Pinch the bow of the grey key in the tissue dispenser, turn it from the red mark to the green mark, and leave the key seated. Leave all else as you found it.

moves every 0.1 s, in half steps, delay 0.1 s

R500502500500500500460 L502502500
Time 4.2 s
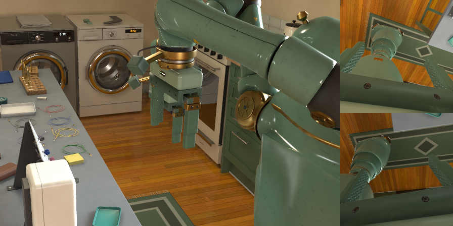C521 R504625530501600500453500588110e554546577 L507587448500600500452500588110e565553408

R488512501495502505460e499516519
R469528501487504514460e489544548
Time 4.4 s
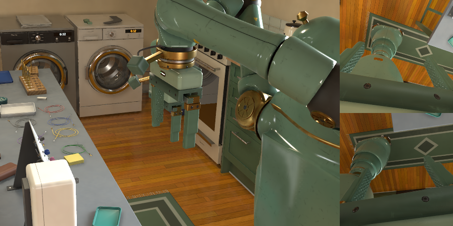C521 R504625530500600500453500588080e554546577 L507587448500600501452500588110e565553408

R455540503478502520476e490552552
R447548503475502525500
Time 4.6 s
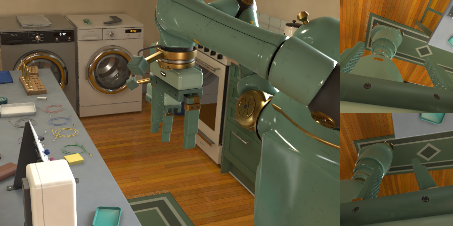C521 R501627530496600496454502589055e552551582 L507587448500600501452500588110e565553408

R445550502476500527500
R444550500476498527500
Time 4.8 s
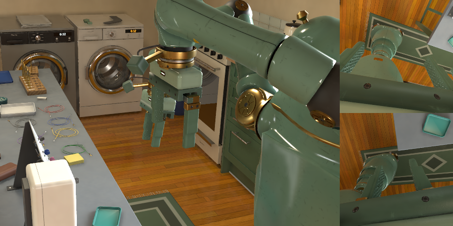C521 R493634531485598484454508589046e551557587 L507587448500600500452500588110e565553408

R444548500476496527500
R446548499476492529500
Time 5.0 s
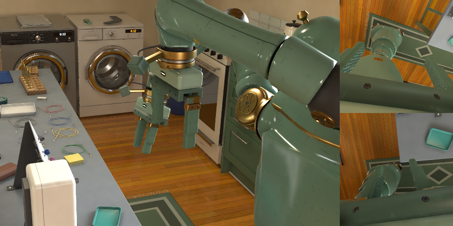C521 R489638531478595477453511588046e549564592 L507587448500600501452500588110e565553408

R451548500476492529500
R454546499476492529500
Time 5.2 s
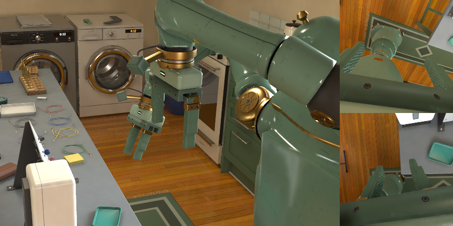C521 R481644531468588465448515584046e549571596 L507587448500600501452500588110e565553408

R454544497476492529500
R456542497476492529500
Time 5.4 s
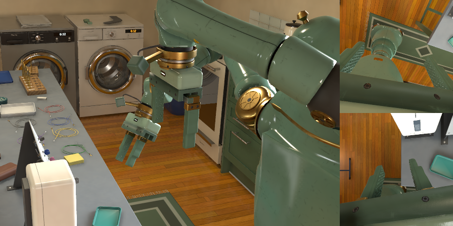C521 R476649530460580456444517581046e548577599 L507587448500600501452500588110e565553408

R458538498478494528500
R460534498478496528500
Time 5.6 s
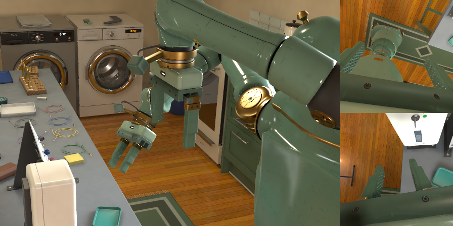C521 R471653530454572447440518578046e547583601 L507587448500600501452500588110e565553408

R464530497479500530500e479518499
R468524496481504532500e461486485
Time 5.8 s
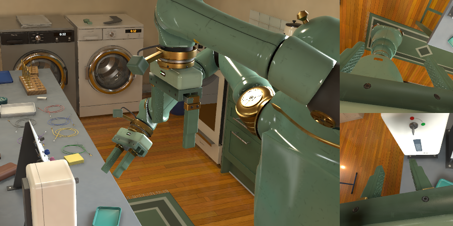C521 R468656529450564443437518576046e545588602 L507587448500600501452500588110e565553408

R470518497483508531500e459486484
R471514499485512531500e467510490
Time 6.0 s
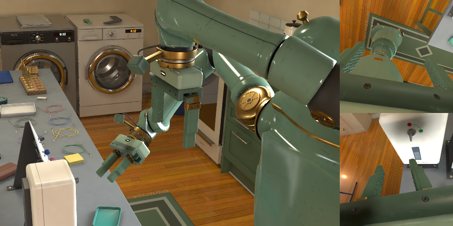C521 R463659529440551438436516575046e540588600 L507587448500600500452500588110e565553408

R475510500487514530500
R478508501487518530500
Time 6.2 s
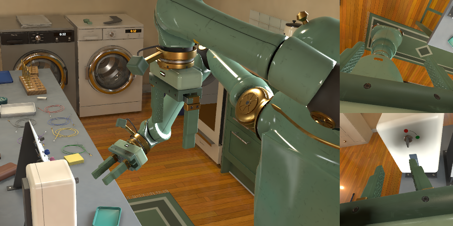C521 R460660528432540439438513577046e536589599 L507587448500600500452500588110e565553408

R480504501489520532500
R482502501491520531500
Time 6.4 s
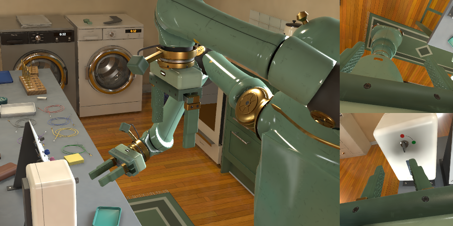C521 R458661528424529442442510581046e533593599 L507587448500600500452500588110e565553408

R482500501493522529500 L502504500
R484498500495522528500
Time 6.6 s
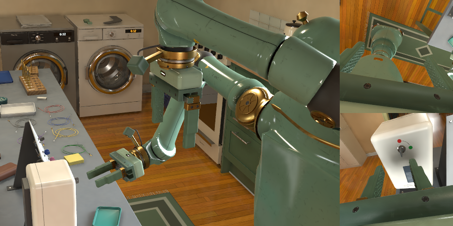C521 R456661529417518447448506585046e531598598 L507587448500600500452500588110e565553408

R488498501496522526500
R490498500495520522500
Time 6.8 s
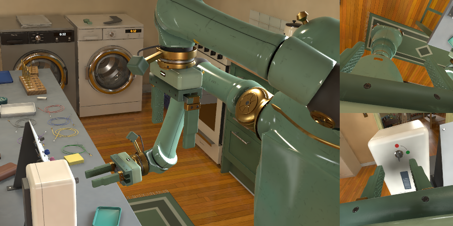C521 R454660529411509454454502589046e528603597 L507587448500600500452500588110e565553408

R494498501498514515500
hold
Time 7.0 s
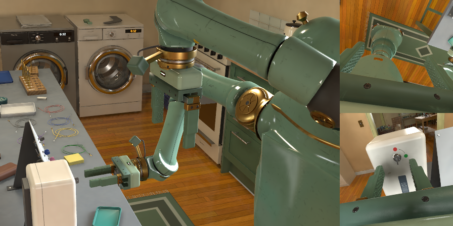C521 R453660529408501461461501592046e525608596 L507587448500600500452500588110e565553408

hold
R498502499498500500500
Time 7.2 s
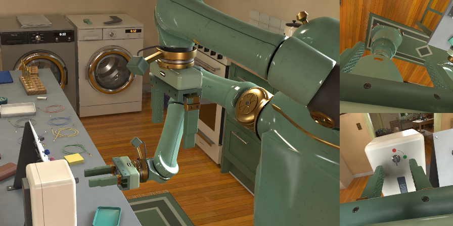C521 R453660529408500462462500592046e524609596 L507587448500600500452500588110e565553408

R481502490
R463504485
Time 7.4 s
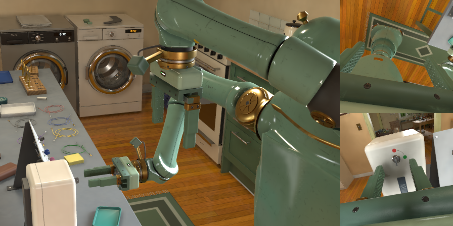C521 R452660529407500462462500593046e524609595 L507587448500600500452500588110e565553408

R463504485
R474502488
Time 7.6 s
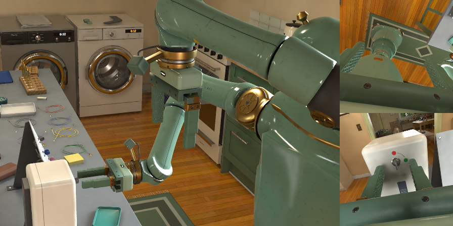C521 R448660527408499462462501592046e523612594 L507587448500600500452500588110e565553408

R490502494
hold
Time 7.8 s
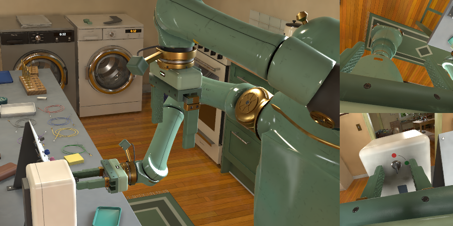C521 R445660525408500462462501592046e522613594 L507587448500600500452500588110e565553408

hold
R500502500
hold
